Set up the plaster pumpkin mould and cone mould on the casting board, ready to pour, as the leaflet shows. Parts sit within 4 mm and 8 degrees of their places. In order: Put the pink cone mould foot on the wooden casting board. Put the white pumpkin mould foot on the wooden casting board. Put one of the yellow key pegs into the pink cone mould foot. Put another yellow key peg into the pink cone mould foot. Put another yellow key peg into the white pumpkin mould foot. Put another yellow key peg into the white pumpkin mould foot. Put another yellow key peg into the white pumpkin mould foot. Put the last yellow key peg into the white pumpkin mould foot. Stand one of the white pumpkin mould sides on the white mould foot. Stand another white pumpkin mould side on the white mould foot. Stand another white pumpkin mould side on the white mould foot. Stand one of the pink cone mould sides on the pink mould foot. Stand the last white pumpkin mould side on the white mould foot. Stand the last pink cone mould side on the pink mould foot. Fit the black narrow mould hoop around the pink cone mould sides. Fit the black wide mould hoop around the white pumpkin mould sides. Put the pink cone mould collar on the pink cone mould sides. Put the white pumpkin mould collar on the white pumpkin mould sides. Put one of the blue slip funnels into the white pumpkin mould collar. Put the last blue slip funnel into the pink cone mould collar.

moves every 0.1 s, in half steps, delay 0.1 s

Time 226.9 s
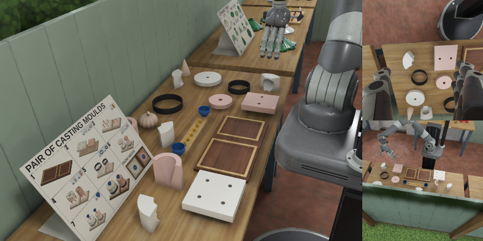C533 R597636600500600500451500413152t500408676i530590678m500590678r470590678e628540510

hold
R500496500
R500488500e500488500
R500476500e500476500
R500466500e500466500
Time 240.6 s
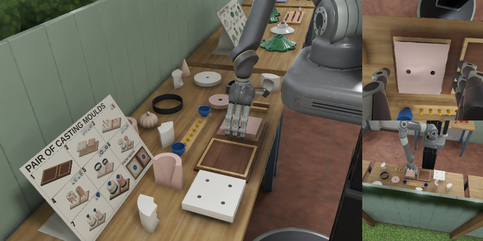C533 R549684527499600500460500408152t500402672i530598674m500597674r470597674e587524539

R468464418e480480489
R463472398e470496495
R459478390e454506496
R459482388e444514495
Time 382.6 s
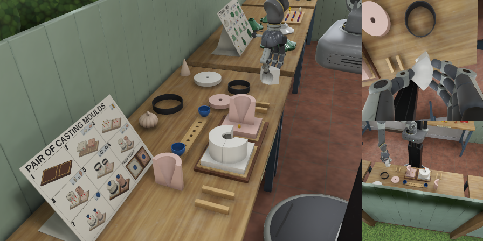C533 R592658599497600498566503575043t500468675i530528677m500534678r470529677e616495571

R468456410498512500500
R468458408498512500500
R468460408498510500500
R468462406498510500500
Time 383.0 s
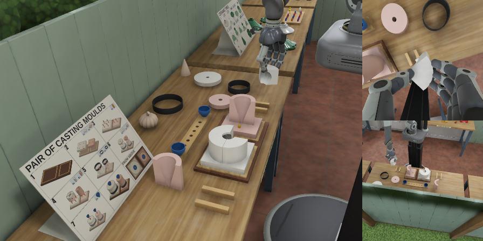C533 R585648578497600498573503568043t500468675i530528677m500534678r470529677e610485555

R468464406498512500500e489468431
R466468406498512500500e491472432
R466470406498512500500e491476432
R464472404498512500500e491478432
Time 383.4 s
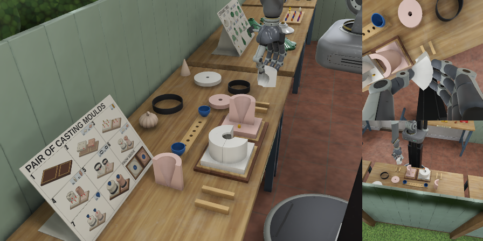C533 R578641558497600498579504561043t500468675i530528677m500534678r470529677e608478539

R464476404500512500500e493482434
R466480402500512500500e493486436
R464484402498510500500e493490440
R464490402498510500500
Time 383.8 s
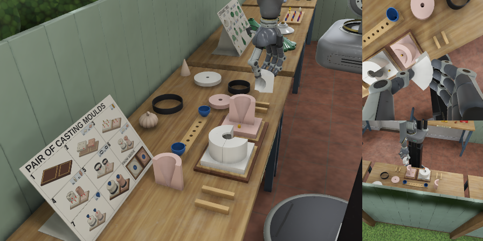C533 R570636536497600499584503553043t500468675i530528677m500534678r470529677e605475524

R462494402498512500500
R462502402498512500500
R462512404498512500500
R462526408498510502500
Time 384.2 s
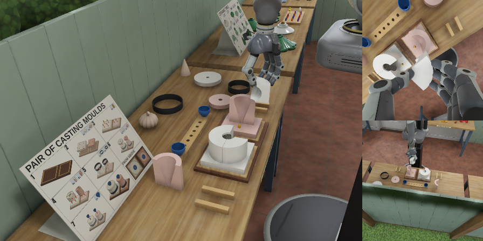C533 R562636515498600499589503545043t500468675i530528677m500534678r470529677e600476511

R464540414498510502500
R467558426498510500500
R471574441498508500500e416558450
R476576463e422560462
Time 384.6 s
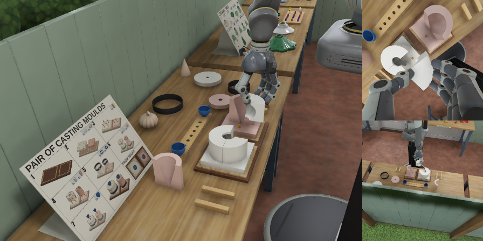C533 R555645498497600498592503539043t500468675i530528677m500534678r470529677e589482502

R481568481500500502500e435556481
R476552491e452546492
R468534491
R468524489
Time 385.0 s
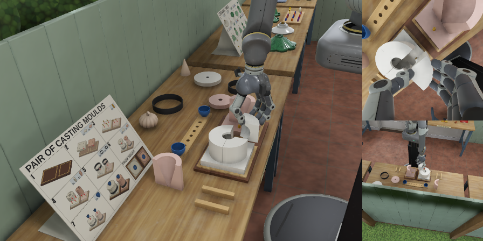C533 R549661492497600498593503537043t500468675i530528677m500534678r470529677e573496494

R472520489
R482512493
hold
hold
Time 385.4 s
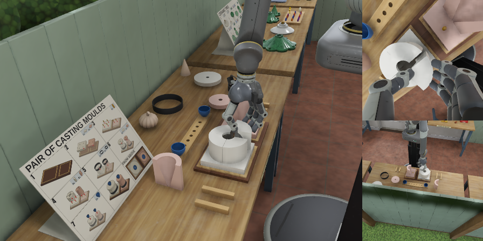C533 R544664490497600498593503537043t500468675i530528677m500534678r470529677e570499493

hold
hold
hold
hold
R500500500
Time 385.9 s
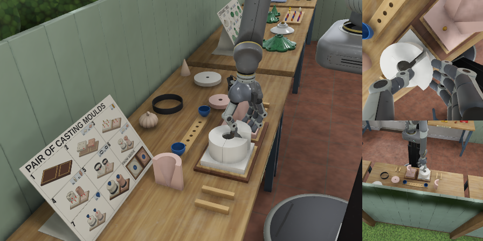C533 R544664490497600498593504538043t500468675i530528677m500534678r470529677e570499493

R494502500
R490504500502500500500
R490504500502498498500
R492504500502498498500
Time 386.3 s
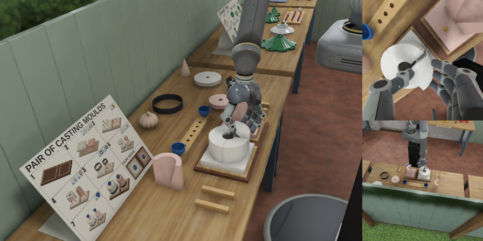C533 R542665490497600499592503538043t500468675i530528677m500534678r470529677e569500491

R494506502
R496508500
R500510500
R500510500t500511497m500488497
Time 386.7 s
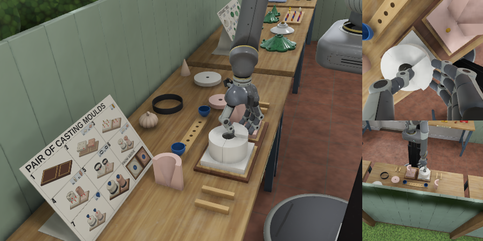C533 R541667490498600500592502538043t500468675i530528677m500534678r470529677e567502490

R500510500
R500510500
R502510500
R502508500
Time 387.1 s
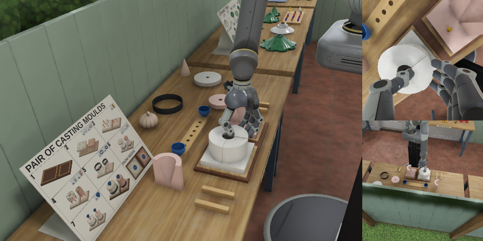C533 R541670490498600500592502538043t500468675i530528677m500534678r470529677e566504491

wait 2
R500502500t500508498i500498499m500492498r500497499
R500504500t500502500i500499500m500498500r500499500
Rt500499500i500501500m500501500r500501500
Rt500497500i500503500m500502500r500503500
Rt500497500i500504500m500503500r500504500
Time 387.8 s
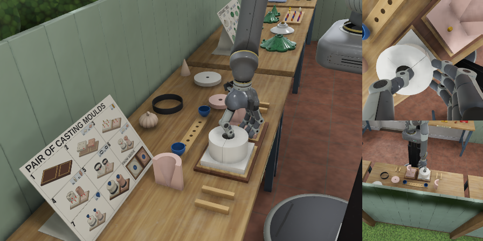C533 R541670490498600500592502538045t500467676i530529677m500535678r470529677e565505491

Rt500495500i500507500m500505500r500506500
Rt500494500i500507501m500505500r500507501
Rm500501500
R500496500
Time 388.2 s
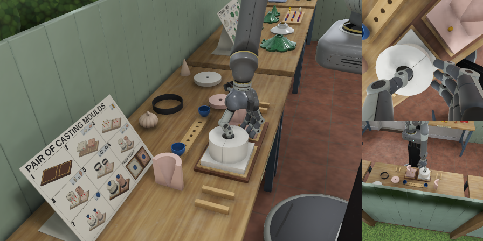C533 R541671490498600500592502538056t500461676i530536678m500540678r470536678e565505491

R498482500500498500500i500502500r500502500
R490466498500496500500
R465462484502488500500
R437466471502478498500
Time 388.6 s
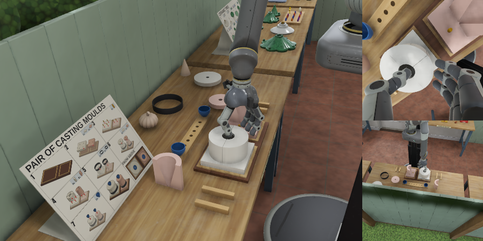C533 R539666489498600500591502541056t500459676i530539678m500539678r470539678e569501488

R408474458500468498500
R392482453500462498500e483524487
R388488451500460498500
R386490451500460500500
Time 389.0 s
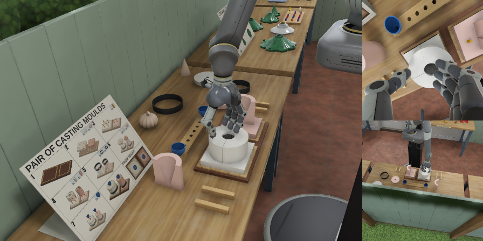C533 R519661480499600500578501562057t500459676i530539678m500539678r470539678e566506484

R384496449500460500500
R386500449500460500500
R394506453500462502500
R406510460500468502500
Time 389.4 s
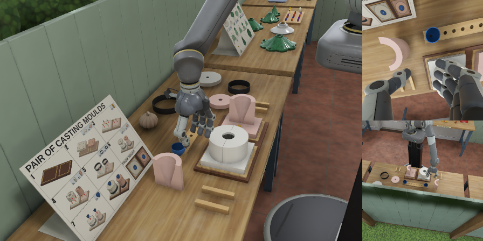C533 R494660469501600500555499583057t500459676i530539678m500539678r470539678e558520482

R433514471500478502500
R459516482500488502500
R482510491
R496502498
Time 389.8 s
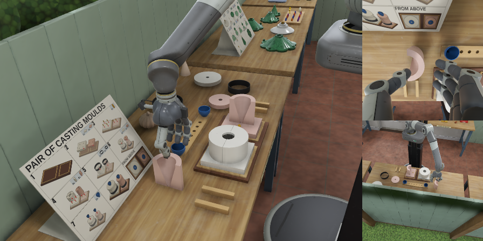C533 R481663463501600501543499590057t500459676i530539678m500539678r470539678e554530480

hold
hold
R500500500
hold
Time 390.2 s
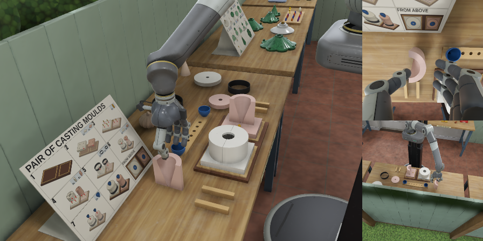C533 R480663463500600501543499590057t500459676i530539678m500539678r470539678e554530480

hold
R500518500t500504500i500496500m500495500r500496500
R500536500498502500500i500495500r500495500
R500550500t500505500i500495500m500494500r500495500
R498550500t500505500i500495500r500495500
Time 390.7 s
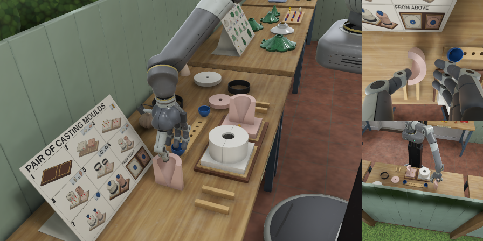C533 R480669463500600500544500590050t500462676i530535678m500535678r470536678e552535480

R502540500t500502500i500499500r500499500
R500526500t500506499i500497499m500496499r500496499
Rt500502500i500499500m500498500r500499500
Rt500505499i500497499m500497499r500497499
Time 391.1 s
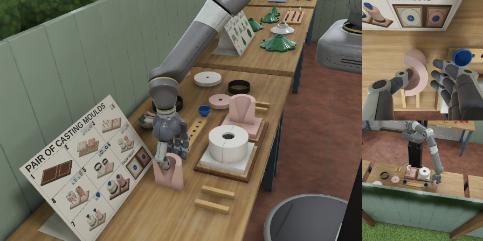C533 R480677463500600500544500590041t500467675i530532678m500531678r470532678e551540480

R500498500t500499500i500500501m500501500r500500501
hold
Rt500502501i500497501m500497501r500497501
Rt500503501i500495500m500496500r500494500
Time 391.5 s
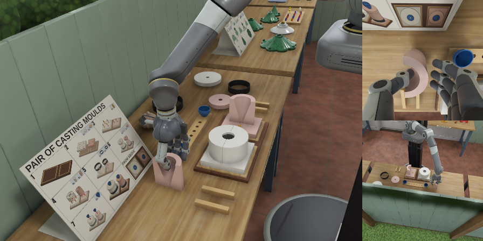C533 R480677463500600500544500590040t500467675i530531678m500530678r470531679e551540480

Rt500504501i500494500m500495500r500494500
Rt500505500i500494500m500495500r500494500
Rt500505500i500495500m500495500r500494500
Rt500505500i500494500m500495500r500494500
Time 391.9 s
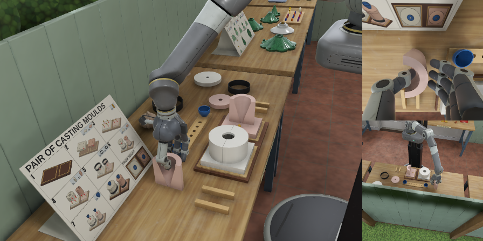C533 R480677463500600500544500590028t500473676i530524678m500524678r470523679e551540480

Rt500505500i500494500m500495500r500494500
Rt500505500i500494500m500495500r500494500
Rt500505500i500494500m500499500r500494500
Rt500501500i500494500r500494500
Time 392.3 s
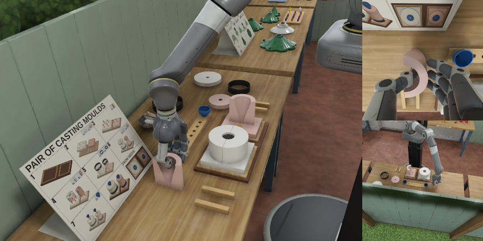C533 R480676463500600500544500590021t500477676i530517678m500521679r470516679e551540480

Ri500494500r500494500
Rt500499500i500494500r500494500
Ri500494499m500500499r500499499
Rt500505498i500498499m500497499r500496498
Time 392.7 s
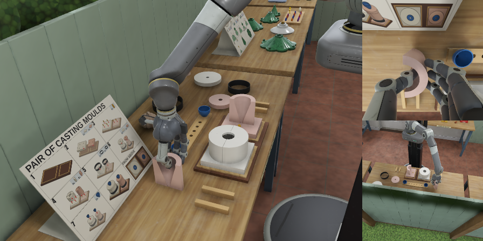C533 R480676463500600500544500590022t500476676i530511679m500521678r470512679e551540480

Rt500515495i500495497m500492498r500492497
Rt500519492i500492496m500490497r500490496
Rt500517493
Rt500518493i500491497m500490497r500489496
Rt500516494i500492497m500491497r500490496
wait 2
R490482508500492500500
R481464515500482500500
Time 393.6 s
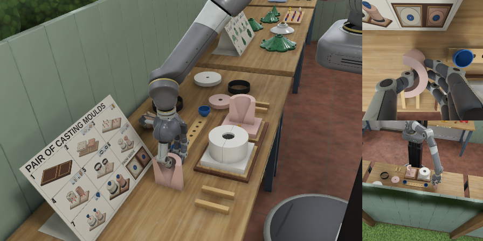C533 R480676463500600500543500590018t500479676i530511678m500520678r470511678e551540480

R479446529500460502500t500519493i500491496m500490497r500490496e498468542
R486436541498438502500t500521491i500489495m500489496r500489495e497458556
R498434548498428500500t500523490i500488495m500487496r500488495
R514440549498426500500
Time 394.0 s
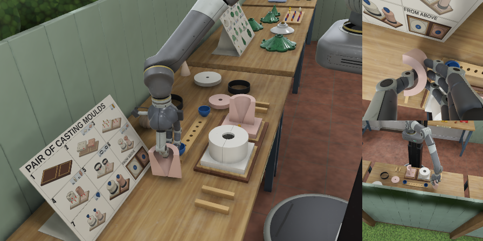C533 R476667468499600500515501599017t500479676i530511678m500520678r470510678e550534487

R526446547500426500500
R534450548500428498500
R540454548500428498500
R544458546498426498500
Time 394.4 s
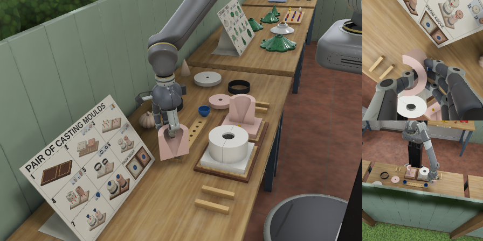C533 R482654480500600499453501588017t500479676i530510678m500519678r470510678e555518502

R548462544498426498500
R550466544500428498500
R554468543500428498500
R556472541500428496500e529464555
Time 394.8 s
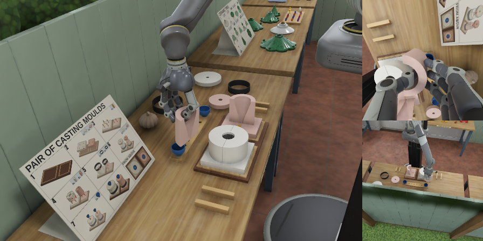C533 R492647489500600499416501555017t500479676i530510678m500519678r470510678e560510511

R558476541500426496500
R560480541500426498500
R562484539500428498500
R564490535500428496500
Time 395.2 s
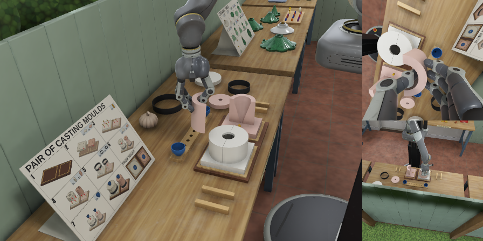C533 R504642498501600500400501501017t500479676i530510678m500519678r470510678e568501522

R567496533500428496500
R567500531500428498500
R569508529500428498500
R569516525500428498500
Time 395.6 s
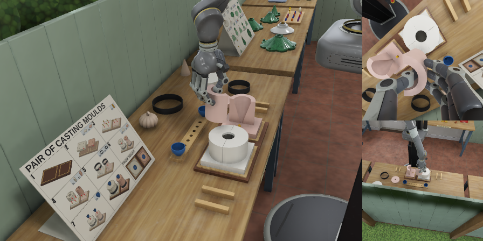C533 R521641506502600501419502442017t500479676i530510678m500519678r470510678e577495531

R571530521502430498500
R571540515502436498500
R566548509500460498500
R554550510500486498500
